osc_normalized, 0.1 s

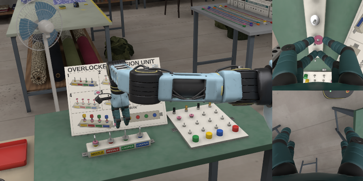R 360 -307 279, 0 0 -100, 0 100 0, 112, tips 19 -66 131, 19 66 131, -19 66 131, -19 -66 131. L 318 614 111, 0 -1 -100, 96 28 0, 15, tips 19 17 131, 19 -14 131, -19 -6 130, -19 6 130. Base. Camera -801 492 770, 90 5 -42, 3 -100 -5

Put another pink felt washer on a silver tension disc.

[0.000, 0.000, 0.000, 0.000, 0.000, 0.000, -1.00, 0.000, 0.000, 0.000, 0.000, 0.000, 0.000, 0.000, 0.000, 0.000, 0.000, 0.000, 0.000, -0.021, 0.040, -0.016, 0.000, 0.000, 0.000, 0.98, 0.000, 0.000, 0.000, 0.000, 0.000, 0.000, 0.000, 0.000, 0.000, 0.000, 0.000, 0.000, 0.000, 0.000, 0.000]
